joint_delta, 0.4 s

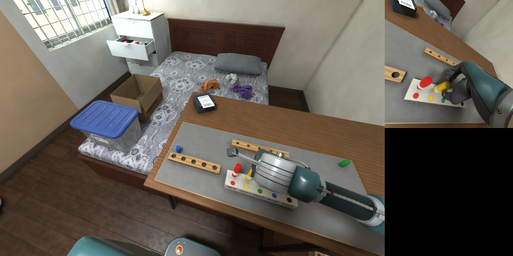R joints 62 53 -82 137 30 -98 94, 425 -125 940, 2 -2 -100, 97 -25 2, 28, tips 14 25 124, 24 67 125, 7 68 125, -10 42 58, -22 41 52. Torso joints 726. Base. Camera 127 20 1445, 63 20 -75, 31 -95 0

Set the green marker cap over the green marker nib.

R549603544464587577423505t500498500i500503500m500503500r500498506l500499504 B500500500
